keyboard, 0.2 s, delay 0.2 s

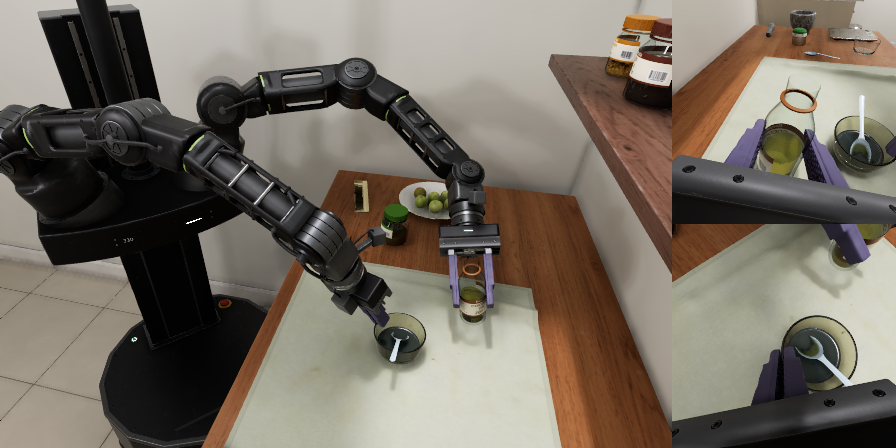R 81 613 562, 41 89 21, 72 -17 -68, 5. L 249 568 561, -7 48 -87, -96 19 19, 47. Camera 1427, 0 58 82, 100 0 0

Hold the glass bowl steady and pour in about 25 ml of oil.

L> a6 f4 s12 e2 l7 x5
